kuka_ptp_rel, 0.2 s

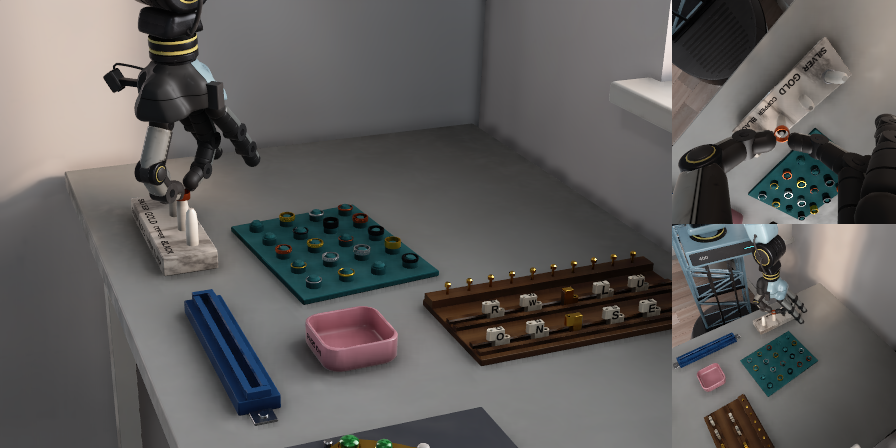R joints -4 25 15 139 -18 16 -16, 468 134 860, 2 3 -100, 63 78 4, 13, tips 0 -22 158, 30 118 162, 0 15 160, -30 118 162. Torso joints 485. Base. Camera 376 -1213 1390, 19 90 -40, 98 -21 0

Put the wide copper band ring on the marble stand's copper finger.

PTP_REL {A1 -2.27, A2 2.85, A3 -2.60, A4 -0.10, A5 -1.52, A6 -2.94, A7 1.35}
GRIP(0.0)
